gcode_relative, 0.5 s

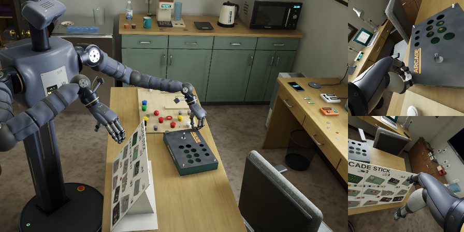R 499 -33 352, 0 0 -100, 97 26 0, 96, tips 15 -12 123, 21 106 124, 4 106 125, -13 107 122, -28 104 102. L 520 584 70, 0 0 -100, -100 8 0, 12, tips 23 -32 124, 25 -63 126, 5 -55 124, -10 -43 56, -22 -42 51. Base. Camera 1284 -715 1130, -48 68 -55, 79 61 7

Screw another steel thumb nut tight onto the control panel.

T2 G91 G1 X0.4 Y0.4 Z2.3 A0.4 B-0.2 C-0.4 S16.5
T2 M100 (thumb) 13.0 33.0 14.2
T2 M100 (index) 4.5 -24.6 8.4
T2 M100 (middle) -1.0 -11.9 5.1
